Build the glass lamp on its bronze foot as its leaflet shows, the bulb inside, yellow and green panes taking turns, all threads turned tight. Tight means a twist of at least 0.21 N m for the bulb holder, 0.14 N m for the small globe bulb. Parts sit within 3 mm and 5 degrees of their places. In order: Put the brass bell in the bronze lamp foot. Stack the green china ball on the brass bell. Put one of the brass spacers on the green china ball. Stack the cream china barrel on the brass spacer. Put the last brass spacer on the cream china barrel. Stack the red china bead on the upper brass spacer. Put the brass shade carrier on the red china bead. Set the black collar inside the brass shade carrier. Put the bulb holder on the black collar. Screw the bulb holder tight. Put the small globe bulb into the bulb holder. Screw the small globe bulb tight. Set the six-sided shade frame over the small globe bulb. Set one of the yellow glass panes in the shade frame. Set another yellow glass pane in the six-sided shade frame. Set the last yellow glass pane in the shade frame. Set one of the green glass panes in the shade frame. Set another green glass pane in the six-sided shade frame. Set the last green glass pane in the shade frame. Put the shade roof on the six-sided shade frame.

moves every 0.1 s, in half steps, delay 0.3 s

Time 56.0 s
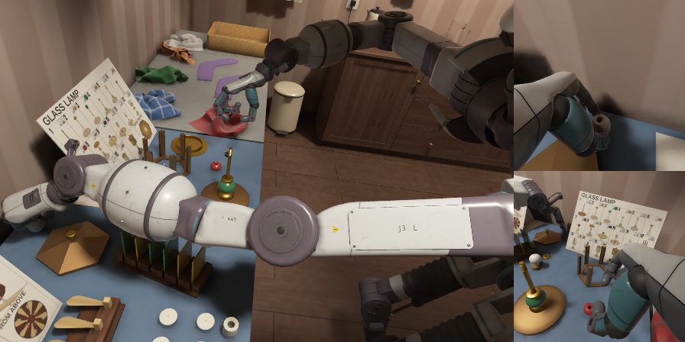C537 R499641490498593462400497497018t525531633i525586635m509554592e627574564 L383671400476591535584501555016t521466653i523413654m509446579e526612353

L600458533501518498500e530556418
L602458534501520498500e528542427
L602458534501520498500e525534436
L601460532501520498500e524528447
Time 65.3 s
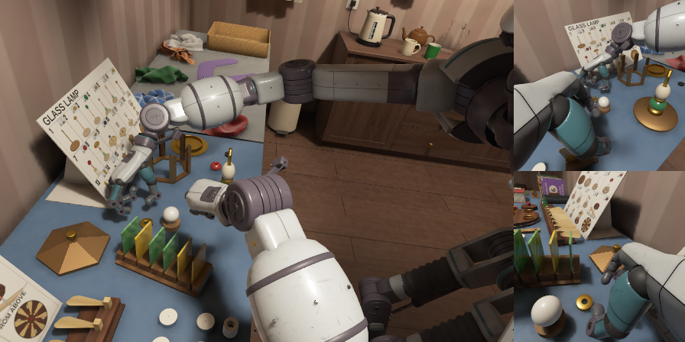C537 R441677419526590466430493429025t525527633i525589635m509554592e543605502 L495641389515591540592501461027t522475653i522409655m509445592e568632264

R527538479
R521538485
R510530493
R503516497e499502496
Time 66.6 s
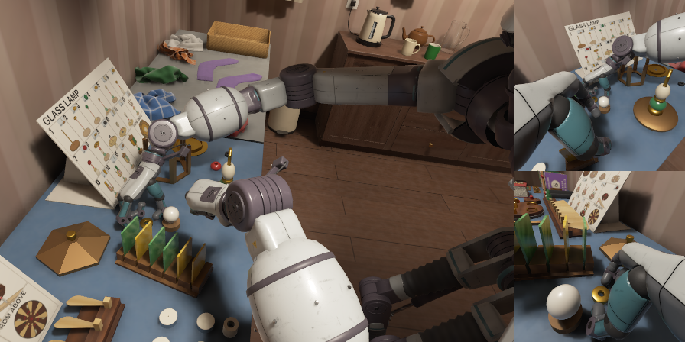C537 R447686414526591466430494429023t525528633i525587635m509554592e545609503 L496641389515591540592501461027t522475653i522409655m509445592e568632264

Rt499503500i500501500
Rt499499501i499500500
Rt499501500i500496499m500500499
Rm500500498
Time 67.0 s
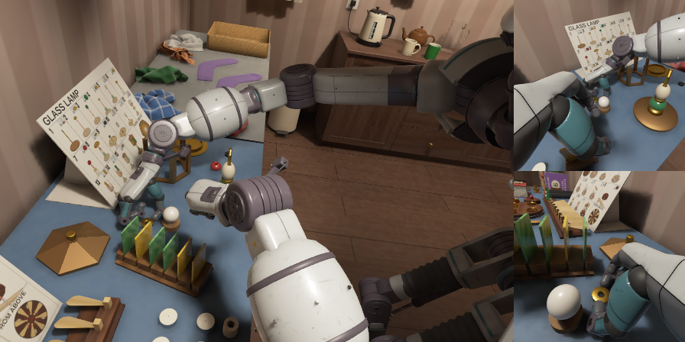C537 R447686414526591466430494429016t525531633i526582635m509554592e545609503 L495641389515591540592501461027t522475653i522409655m509445592e568632264

Rt500502500m500500497
R500506500t500503499i501496499
Rm500500498
hold
R499504498t499502499i500496499
R499494498
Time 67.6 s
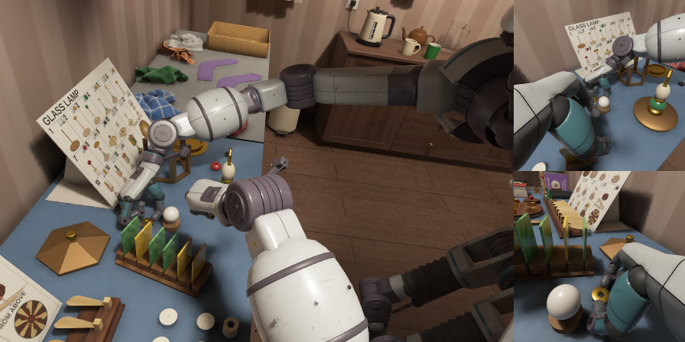C537 R447686414526591466430494429015t525533633i526581635m509554589e546609503 L495641389515591540592501461027t522475653i522409655m509445592e568632264

R501480502500502500500
R497458520500506500500
R495440541500510500500t500502499i501495498m500500498
R495428568500516500500t500504499i501493498m500500497e525454562
R498424584498520501500t500505498m500500497e534448573
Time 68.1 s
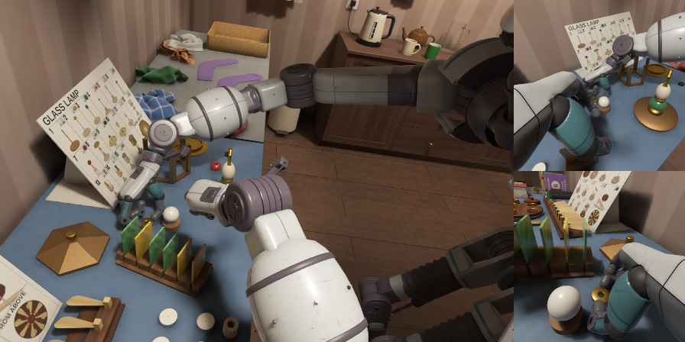C537 R448685414526591466430494429014t525533633i526581636m509554589e546609504 L495641389515590540592501461027t522475653i522409655m509445592e568632263

R501422594498524501500i501493497m500500497e542444579
R510426595499524498500t500506498i501492497
R525430593499526498500t500507497
R542436592500526500500i502491496
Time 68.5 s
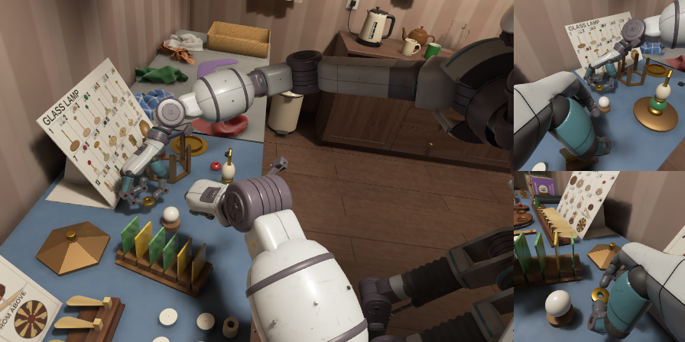C537 R446671426522591464423493437014t525533634i526581636m509554586e550600515 L495641389515590540592501461027t522475653i522409655m509445592e568632263

R561446586500524500500t500508497e587448589
R576450580499524498500i502490495e594446585
R588452566499524498500t500509496i501489495e601444581
R598454550499524498500
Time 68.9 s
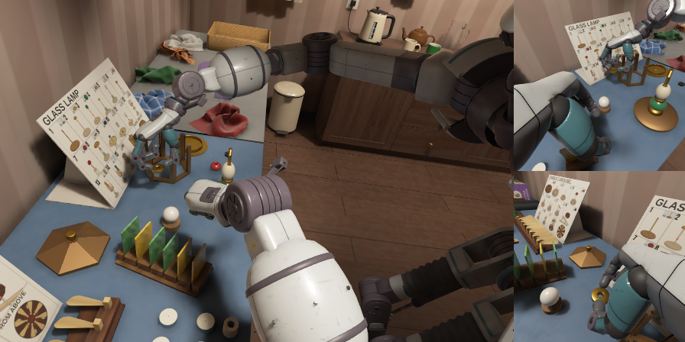C537 R451657444515591460412493452014t525533634i526581636m509554584e563590532 L495641389515590540592501461027t522475653i522409655m509445592e568632263

R607454529499524498500
R611452515499524498500t501511496i502488495m500501499
R611454500499524498500
R606456491499522498500t501512495i502487494m500501498
